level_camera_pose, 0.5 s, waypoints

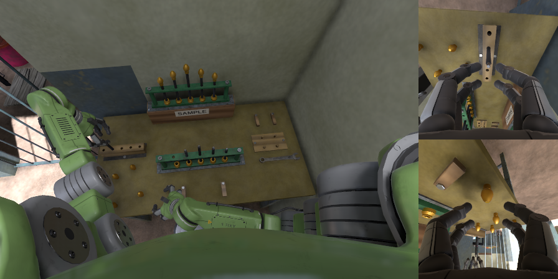R -182 818 115, -50 83 27, -47 0 -88, 56, tips 19 -37 147, 18 36 146, -18 36 147, -18 -36 146. L -438 716 352, 15 99 2, -13 0 99, 24, tips 18 20 146, 18 -20 147, -18 -20 146, -18 20 146. Base. Camera 883, 0 90 43, 100 0 0
R454704279450583527453500412056t500500500i500500500m500500500r500500500 L390679338515599502487500599024t500500500i500500500m500500500r500500500 B500500500

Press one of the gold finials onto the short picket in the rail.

R454704279450583527453500412057i500500501 L391679338
